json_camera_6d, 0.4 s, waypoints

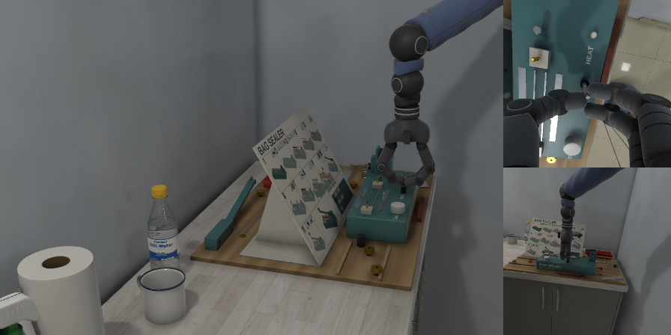R 395 42 1573, 7 94 33, 98 1 -21, 0, tips 0 -11 158, 15 10 160, -15 7 159. Base. Camera 657, -3 -95 -32
{"arm": {"position": [0.395, 0.042, 1.573], "rotation": [0.203, -0.341, 0.918, 0.977, 0.005, -0.214], "gripper": 0.000, "thumb": [0.000, -0.011, 0.158], "index": [0.015, 0.010, 0.160], "middle": [-0.015, 0.007, 0.159]}, "base": [0.000, 0.000, 0.000]}

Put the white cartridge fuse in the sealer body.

{"arm": {"position": [0.395, 0.040, 1.576], "rotation": [0.210, -0.193, 0.958, 0.970, -0.082, -0.229], "gripper": 0.000, "thumb": [0.000, -0.010, 0.158], "index": [0.015, 0.007, 0.159], "middle": [-0.015, 0.007, 0.159]}, "base": [0.000, 0.000, 0.000]}
